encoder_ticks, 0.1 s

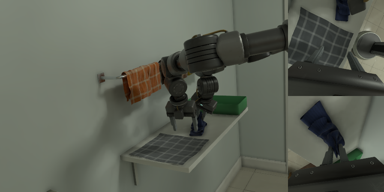R joints 74 -24 -88 24 -80 -49 48, 635 0 883, 41 -40 -82, 90 6 42, 19. L joints 85 36 -99 81 -61 8 58, 597 228 911, 6 -33 -94, -98 -19 0, 76. Torso joints 785. Base. Camera 41 1253 1339, 57 -79 -23, -82 -56 -12
2887,1778,1047,2320,1137,1495,2600,19,3014,2453,916,2974,1355,2144,2704,76,785,0,0,2048

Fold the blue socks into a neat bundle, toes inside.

2875,1781,1118,2312,1147,1425,2560,44,3014,2452,916,2973,1354,2145,2704,76,784,0,0,2048
